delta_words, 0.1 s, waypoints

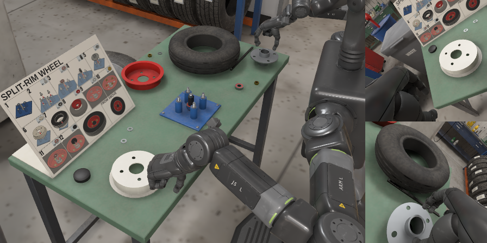R 352 847 1448, -1 100 0, -84 -1 54, 58, tips 15 10 125, 23 83 126, 6 83 125, -10 40 66, -21 39 59. L -39 772 631, 0 100 0, 92 0 -39, 19, tips 15 -23 125, 15 -70 125, 6 -43 74, -10 -40 66, -21 -40 60. Base. Camera 940, 0 66 75, 100 0 0

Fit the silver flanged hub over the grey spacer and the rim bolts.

R left 1 down 29 tipaway 0 open 1t500500500i500500500m500501500r500500500l501500500 L left 1 away 1 open 1t500500500i500498500m500500500l499500499 B500500500
